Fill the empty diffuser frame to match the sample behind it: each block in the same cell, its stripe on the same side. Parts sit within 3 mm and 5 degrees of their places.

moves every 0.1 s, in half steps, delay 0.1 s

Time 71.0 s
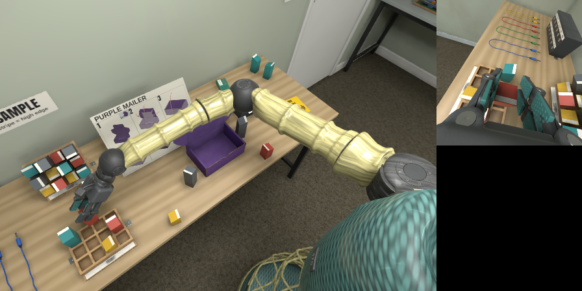C555 R395717325445570456438500578038e529662413

R502524502500500498500
R500548504
R500560502500500498500
R500558498
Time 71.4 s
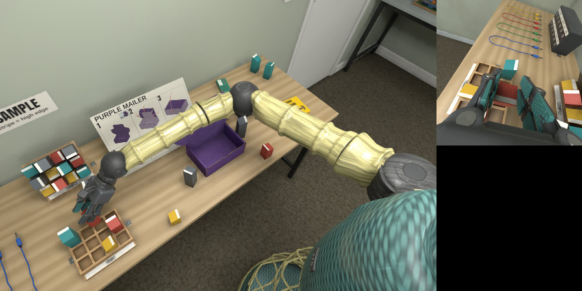C555 R395724326445571456438501578038e529664412

R502544498
R500526498
R500514500
R502508498
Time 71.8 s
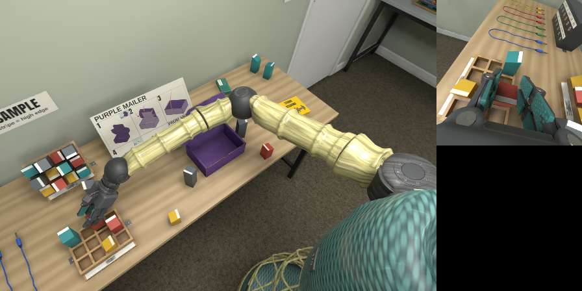C555 R395732326446571456438501578038e529669410

hold
R500500500
hold
hold
R500508500
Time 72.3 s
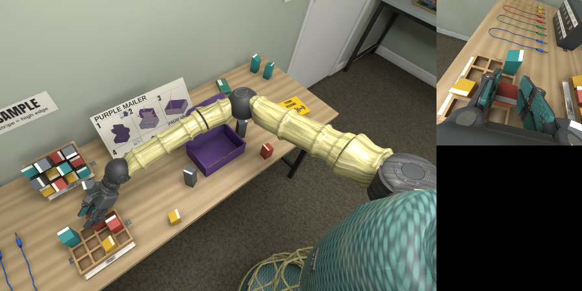C555 R395733326446571456438501578038e529669410

R500516500
R500522500500498500500e502520496
R500522500
R500522500
